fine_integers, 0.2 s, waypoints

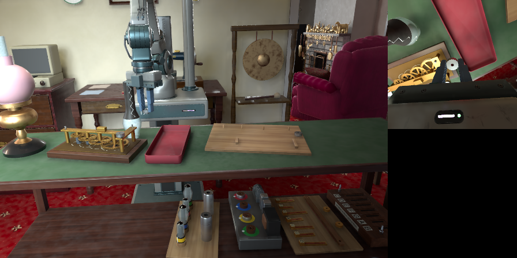R 488 -16 147, 0 0 -100, 52 85 0, 24. Base. Camera 1424 98 398, -94 4 -33, 5 100 -3
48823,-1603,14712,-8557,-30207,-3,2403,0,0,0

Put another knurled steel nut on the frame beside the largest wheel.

48169,-6112,14103,-6680,-30594,51,22,0,0,0
